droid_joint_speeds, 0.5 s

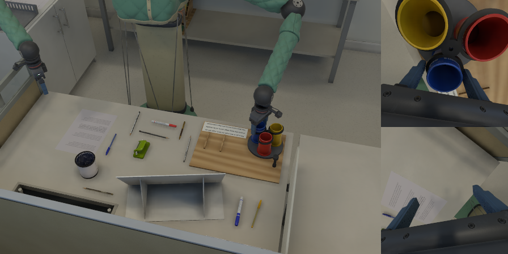R joints 72 77 -95 124 -107 73 -79, 563 -424 220, 0 0 -100, -78 -63 0, 110. L joints 2 73 -23 99 69 -73 71, 580 651 97, 0 0 -100, 82 -58 0, 73. Torso joints 837. Base. Camera 1947 601 1519, -67 -14 -72, -17 98 -3

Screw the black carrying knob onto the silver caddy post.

[0.00, 0.00, 0.00, 0.00, 0.00, 0.00, 0.00, 0.00, 0.00, 0.00, 0.00, 0.00, 0.00, 0.00, 0.00, 0.20, 0.000, 0.000, 0.000, 0.000]
